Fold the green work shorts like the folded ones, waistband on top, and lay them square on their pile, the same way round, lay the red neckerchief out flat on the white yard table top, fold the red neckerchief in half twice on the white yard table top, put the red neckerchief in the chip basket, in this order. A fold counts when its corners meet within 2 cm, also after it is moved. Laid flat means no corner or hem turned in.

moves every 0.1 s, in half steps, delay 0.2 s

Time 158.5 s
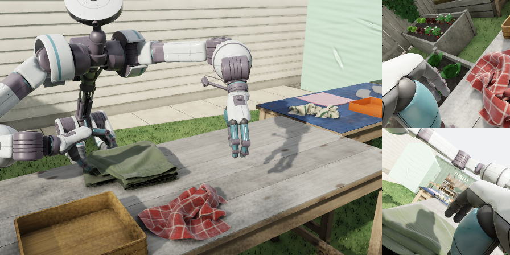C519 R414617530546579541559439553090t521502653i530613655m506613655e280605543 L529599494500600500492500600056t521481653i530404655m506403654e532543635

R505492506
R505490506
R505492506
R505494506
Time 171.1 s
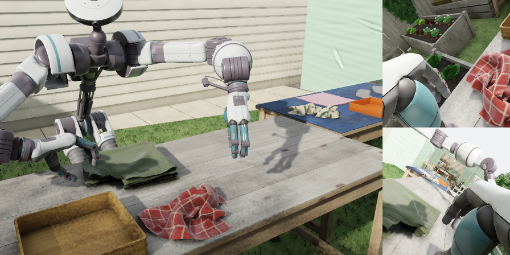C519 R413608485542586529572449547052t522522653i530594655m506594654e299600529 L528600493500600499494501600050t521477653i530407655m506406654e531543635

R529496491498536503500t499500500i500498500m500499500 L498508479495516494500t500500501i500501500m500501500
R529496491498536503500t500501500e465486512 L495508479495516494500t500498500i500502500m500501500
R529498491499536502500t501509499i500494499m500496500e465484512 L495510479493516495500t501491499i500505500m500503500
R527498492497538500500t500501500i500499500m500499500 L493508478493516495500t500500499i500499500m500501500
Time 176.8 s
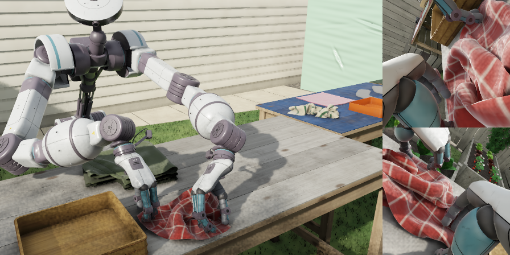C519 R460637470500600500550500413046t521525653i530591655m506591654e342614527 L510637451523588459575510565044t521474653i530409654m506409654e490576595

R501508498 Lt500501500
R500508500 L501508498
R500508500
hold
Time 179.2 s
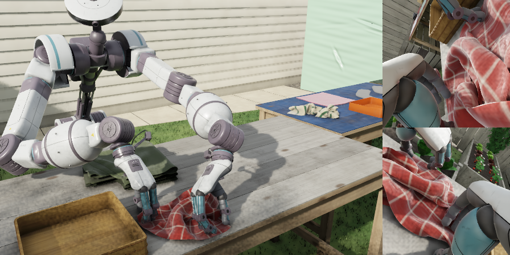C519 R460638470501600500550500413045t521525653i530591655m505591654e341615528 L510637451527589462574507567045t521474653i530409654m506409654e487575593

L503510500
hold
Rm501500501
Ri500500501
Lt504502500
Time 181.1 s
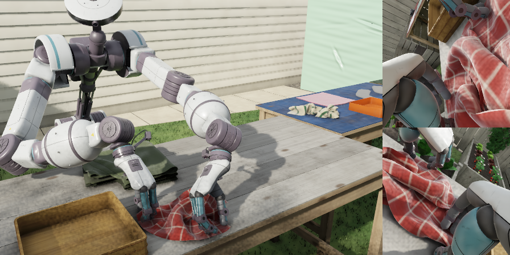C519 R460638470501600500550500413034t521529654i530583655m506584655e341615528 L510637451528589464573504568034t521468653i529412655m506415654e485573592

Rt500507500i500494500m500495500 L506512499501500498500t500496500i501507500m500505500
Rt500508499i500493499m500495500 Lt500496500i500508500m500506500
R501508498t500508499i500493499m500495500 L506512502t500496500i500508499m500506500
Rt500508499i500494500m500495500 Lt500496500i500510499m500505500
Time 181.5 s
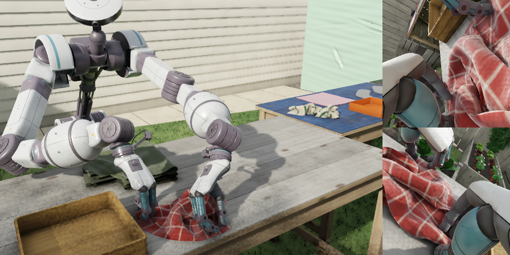C519 R460638470501600501550500413024t521532654i530576655m506577655e341615528 L510637450528589464573505568026t522463653i530414655m506420655e485573591

R502510497t500506500i500496500m500495500 Lt500495500i501510499m500506500
Rt500506500i500495500m500495500 Lt500495500m500506500
Rt500507500i500494500m500495500 Lt500495500i501509499m500506500
Rt500508499i500494500m500495500 Lt499495500i500509499m500506500
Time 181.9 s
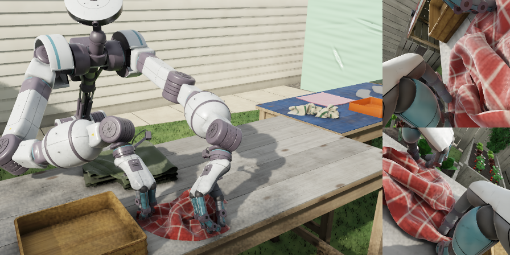C519 R460638470500600501550500413011t521539654i530569655m506571655e341615528 L510637450528589463573505568014t522459653i529420656m506427655e486574592

Rt500509499i500494499m500494499 Lt499495500i500509499m500506500
R500510497t500507498i500497499m500498499 Lt500495500i500509499m500503500
Rt501518495i499491497m500494497 Lt500496500i500509499
R501510498t502529489i499485493m500490495 Lt501494498i500508498m500502499
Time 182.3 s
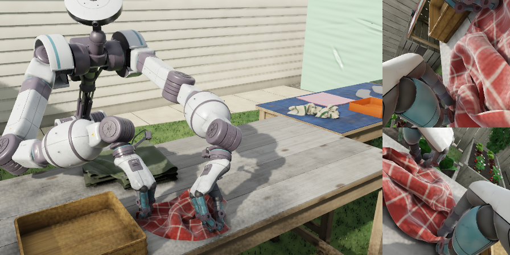C519 R460638470500600500550500413005t522540655i530563655m506568656e341615528 L510637450528589463573505568001t521453654i530427656m506434655e486574592

Rt503536486i499479491m501487494 Lt501487495i500513495m500504497
Lt501484494i500513495m500505497
Lt503474489i499520492m500508496
Ri500479490 Lt502482493i499515494m500505497
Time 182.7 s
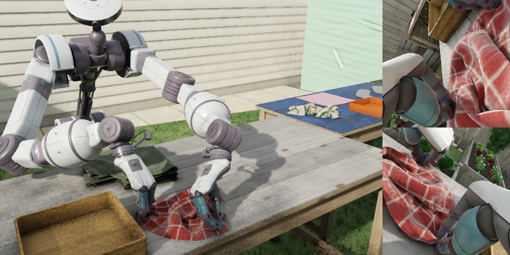C519 R460638470500600500550500413000t522544654i530562655m506563653e341615528 L510637450528589463573505568000t522447653i529432655m506437654e486574592

Rt504534486 Lt501491496i500509496m500502499
L504510501t501500500i502503499m500499501
Rm500494497 Lt501502500i502502500m500498501
hold
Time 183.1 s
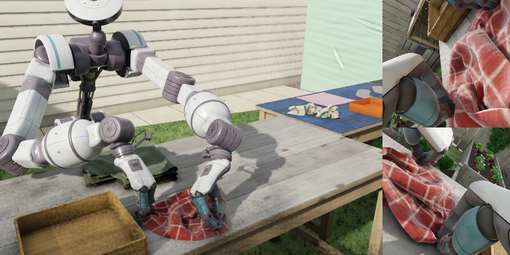C519 R460638470501600500550500413000t521545654i529563655m506561652e341615528 L510637451528589464573505568000t520445652i528433655m505438653e486574592

R500502500 L502508501i501502499
R500496500 L500504503
R501486498 L500496503m501500500
R501478498 L499488504
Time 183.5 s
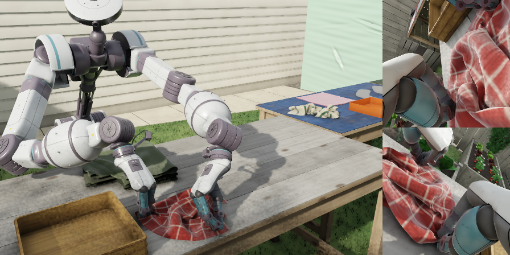C519 R460638470501600500550500413000t521545654i529563655m506561653e341615528 L510637451529589464573505568000t521448652i530433655m505436654e487573592

R500474500 L498482503
R499478502 L498482503i500502500m500501500
R500484500 L496488502
R500490500 L499492502t500498500
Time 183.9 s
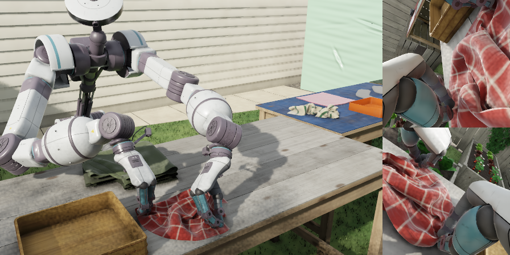C519 R460634470500600500550500413000t521547653i529563655m506561652e342614527 L510635451529589464573504568000t521448652i531433655m506436654e490573594

R501494498 Li499502499
Li499502499
hold
hold
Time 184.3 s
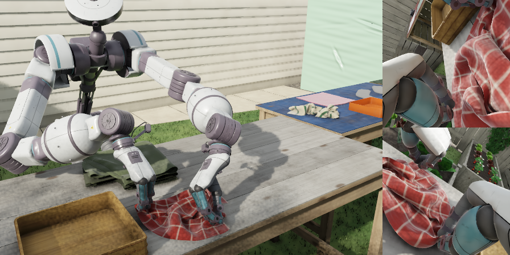C519 R460631470500600500550500413000t521547653i529563655m506561652e342613526 L510633451529589464573504568000t521448653i531433655m506437654e492572595

L500496500499494504500
L501490498499488509500t500504500i500497500m500495500
L504482498497480515500t500515500i500486501m500489500
L504478498496474519500t500522501i500485501m500483501
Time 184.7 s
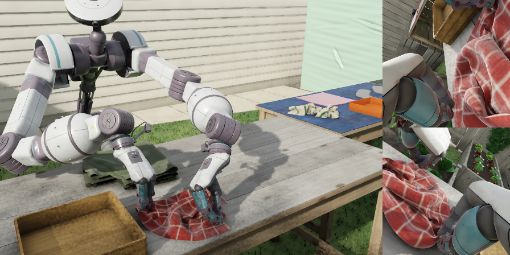C519 R460631470500600500550500413000t521547653i529563655m506561652e343613526 L510633451528589465571505570000t521448653i530433655m506437654e492573595

L506480499498472520500i500485499m500481500
L507484497498472520500i500492499m500487500
L506490495498472520500
L506496495497472518500
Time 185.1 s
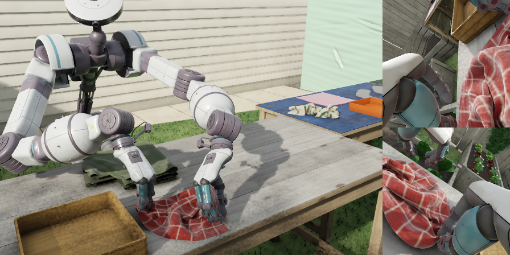C519 R460631470500600500550500413000t521547653i529563655m506561652e343613526 L511629451523592468556514581030t521468654i530417655m506418655e497572598

L506498495498470516500e514488505
L507498493502470514500
L509498491502468514500
L506502492504468512500
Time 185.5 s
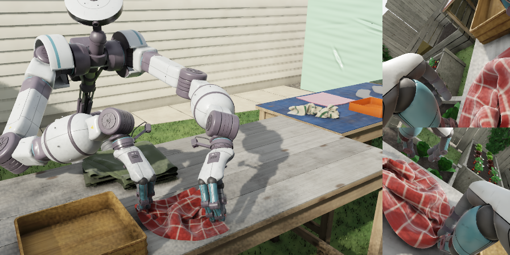C519 R460631470500600500550500413000t521547653i529563655m506561652e342613526 L512628450517594471536521591035t521470654i530414655m506414655e499572600

L509504491504468512500
L511500491504468512500
L510502493504468512500
L507502493502468511500
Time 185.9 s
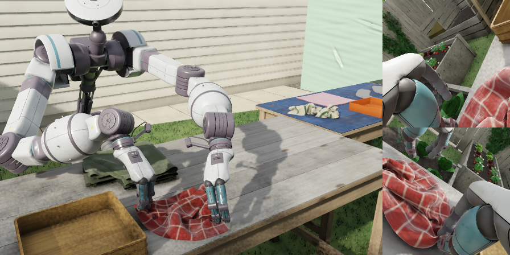C519 R460631470500600500550500413000t521547653i529563655m506561652e342613526 L513628449514596477514521597035t521470654i530414655m506414655e498568598

L505510493503472510500
L505514493504476508500
L503522495504482508500
L501526496504488505500
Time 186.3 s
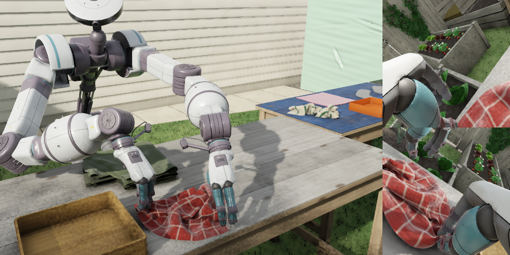C519 R460631470500600500550500413000t521547653i529563655m506561652e343613526 L515629448510598482492519598035t521470654i530414655m506414655e494566596

L499526504507494505500
L493522510511498505500
L490514517514500508500
L486508520516500509500
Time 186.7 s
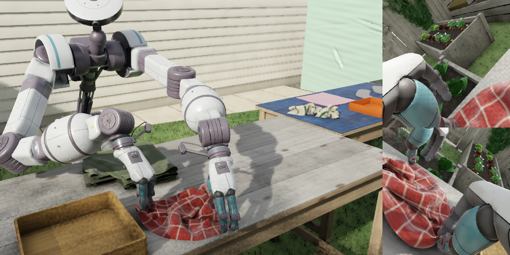C519 R460631470500600500550500413000t521547653i529563655m506561652e343613526 L514634448507599487484514598035t521470654i530414655m506414655e489568592

L486502520514500508500
L490500517511500505500
L492500514509500504500
L496502509
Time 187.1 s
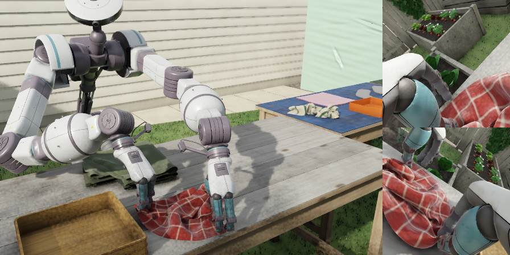C519 R460631470500600500550500413000t521547653i529563655m506561652e343613526 L512636452502600497483504598035t521470654i530414655m506414655e486568591

L497502505503500502500
hold
hold
hold
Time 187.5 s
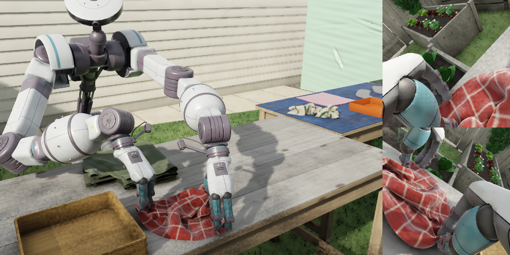C519 R460631470500600500550500413000t521547653i529563655m506561652e343613526 L511636454500600500483500599035t521470654i530414655m506414655e486567591

L498500503
L494504508
L496508509
L498510506
L500508503
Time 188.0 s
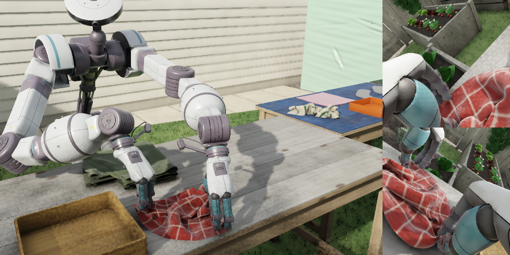C519 R460631470500600500550500413000t521547653i529563655m506561652e342613526 L510636455500600500483500599035t521470654i530414655m506414655e488567592

L498506499
L498506499
L498508499
hold
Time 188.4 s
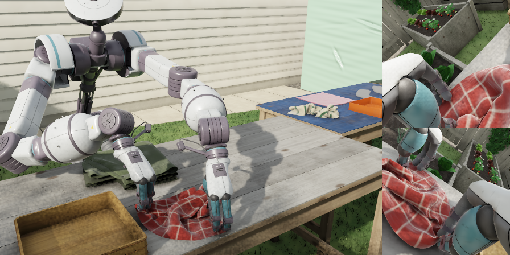C519 R460631470500600500550500413000t521547653i529563655m506561652e343613526 L510638455500600500483500599035t521470654i530414655m506414655e490568593

R500502500 Lt501500500
hold
Lt502501499
hold
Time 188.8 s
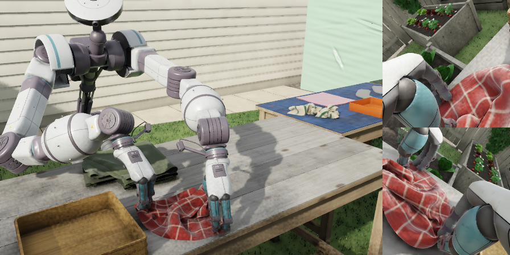C519 R460631470500600500550500413000t521547653i529563655m506561652e342613526 L510638455500600500483500599035t520470653i530414655m506414655e489569593

hold
Lt502500500i500499500
hold
Lt500499500i500501500
Lt500495500i500504500m500502500
Lt500492499i500506499m500503499
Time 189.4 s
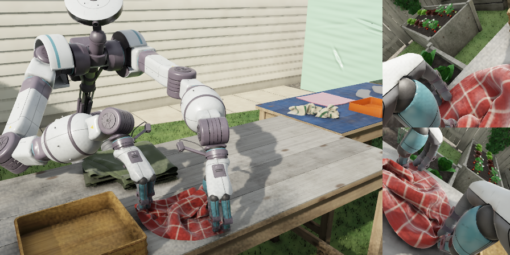C519 R460631470500600500550500413000t521547653i529563655m506561652e342613526 L510638455500600500483500599036t522470652i530415654m506414654e489569593

Lt501492499i500506499m500503499
L502506501t500495499m500503499
Lt500499500i500501500m500501500
Lt500502501i500499501
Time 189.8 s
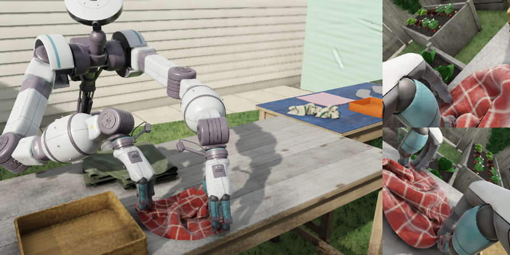C519 R460631470500600500550500413000t521547653i529563655m506561652e342613526 L510638455500600500483500599025t522464652i530420654m506417653e489569593

Lt500503501m500500501
Lt500501500i499500500m500501500
Lt501491498i500506498m500505499
L502508501t502480495i500513496m500508498
Lt502475492i500516495m500509497
Lt502481493i499513496m500508498
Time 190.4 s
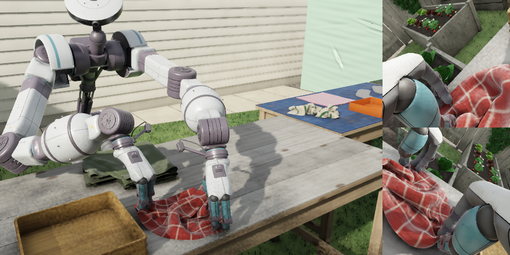C519 R460631470500600500550500413000t521547653i529563655m506561652e342613526 L510638455500600500483500599017t522460651i530424653m506420653e489569593

L500504500t501486495i499510497m500506499
L501506498i500511496
Lt502485495i500512496m500504500
Lt502484494i500514495m500504499
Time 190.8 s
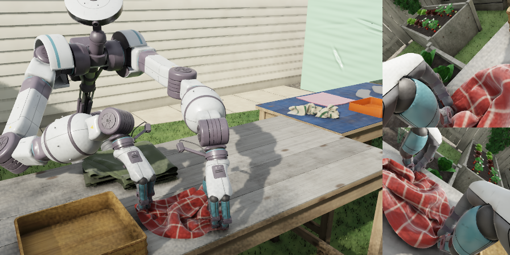C519 R460631470500600500550500413000t521547653i529563655m506561652e342613526 L510639456500600500483500599000t522449649i529430652m506430651e489569593

L502508501t502484494m500504499
Lt502483494i499516495m500505499
Lt502482493
hold
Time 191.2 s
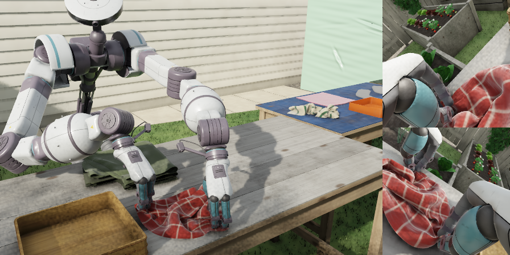C519 R460631470500600500550500413000t521547653i529563655m506561652e342613526 L510638455500600500483500599000t523448649i530430653m506431651e489569593

Lt502480492i500517493m501506498
hold
Li500517493
L502508501t502479491i500518493
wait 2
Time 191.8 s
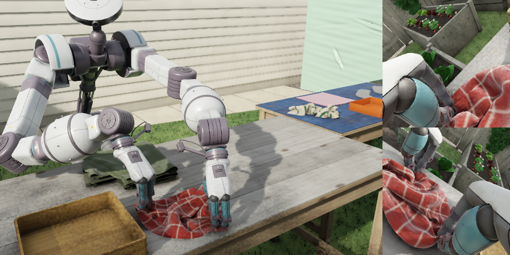C519 R460631470500600500550500413000t521547653i529563655m506561652e342613526 L510638455500600500483500599000t523449650i530431653m506432653e489569593

L500510500m500506498
hold
L500508500t501478491i498518493
hold
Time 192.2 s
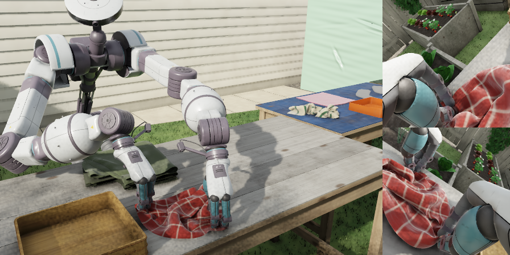C519 R460631470500600500550500413000t521547653i529563655m506561652e342613526 L510638455500600500483500599000t523449650i531431654m506434652e489569593

hold
Lt502477491i498519492m501505498
L500510500
hold
Lt502476490i498520492
Lm500506497
hold
R501498498498498499500 L500504500i498521491
R501488498497492500500 L500494503498500499500
R501472498496486499500 L501474506497500498500
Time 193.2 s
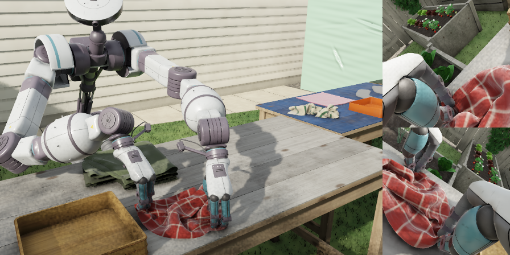C519 R460631470500600500550500413000t521547653i529563655m506561652e342613526 L510638455500600500483500599000t523449651i531432655m506436652e489569593

R501452498496484499500 L502448511497500498500
R501442498495482497500 L504432515497500498500
R503442500494480498500 L503434517497500498500
R501450498494476498500 L503442517e541464529
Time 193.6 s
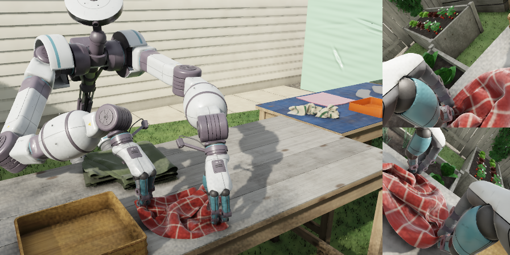C519 R460626469501600498556498417000t521547653i529563655m506561652e341611525 L510633456501600498483502599000t523449651i530431655m506436652e495566596

R501452496493474500500e484472484 L502446518497500500500e538464529
R496450492491472499500 L507442525497500500500
R497442493491472499500 L506436529496500499500
R496438492492474497500 L507432532
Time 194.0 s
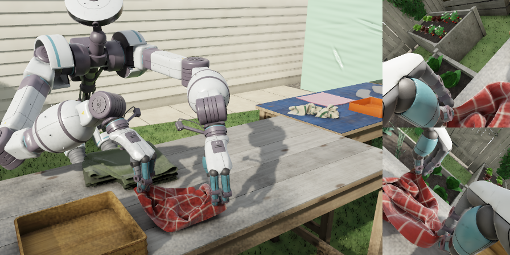C519 R460615469502600493569494428000t521547653i529563655m506561652e339606522 L511621460503600496483504598000t523449651i530431655m506436652e504559602

R497436490492476497500 L506434533498500499500
R497438490491476499500 L507434532498500499500e535460534
R497438490493476500500 L507434532e532460538
R496438492494478498500 L505432531498500499500e528464532
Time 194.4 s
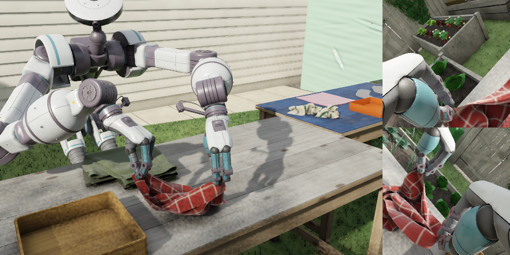C519 R460603467505599488581488442000t521547653i529562655m506561652e337600520 L512608466504600493483507598000t523449651i530431655m506436652e513553610

R496436492494478498500 L505432531498500499500e526466533
R499438494493478500500 L504432530e521462529
R499434494493478500500 L505428528498500499500
R498438496493480500500 L503432527
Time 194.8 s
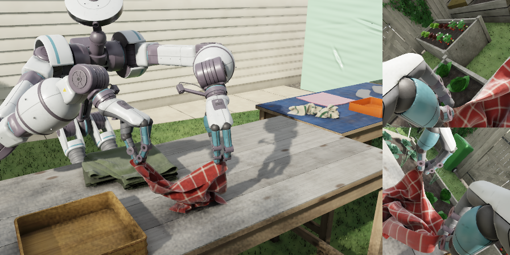C519 R459591465509598483589485457000t521547653i529562655m506561652e337595517 L514595472505600492483509598000t523449651i530431655m506436652e519545617

R498436496493480500500 L504434525
R501434496493482503500e507482493 L503432524499502502500e513466524
R501432496493482503500e518462486 L503430524
R501434498493482503500 L500428524500500500500
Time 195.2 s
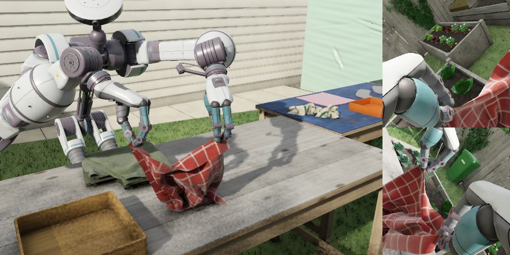C519 R459578464511597479594483471000t520547653i529562655m506561652e338588515 L514581477506599491483510598000t523449651i530431655m506436652e523538622

R500430497493482503500 L500426524498500499500
R498434496493484503500 L500428524
R500432497493484503500 L503430524
R501432498494484501500 L502430521500500500500e501462516
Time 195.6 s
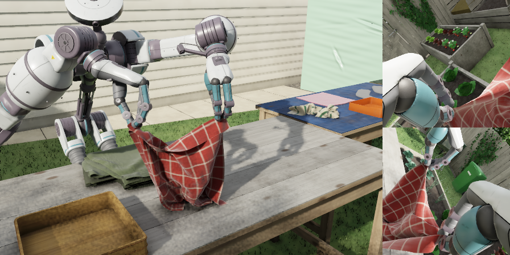C519 R459564463513596476597483484000t520547653i529562655m506561652e342580513 L515566482506599489483512598000t523449651i530431655m506436652e525531627

R501432498494484501500 L502430521e500460517
R500432497493486503500 L499428522e498460513
R500432497493486503500 L499428522500500500500
R500436497494486501500 L499434522
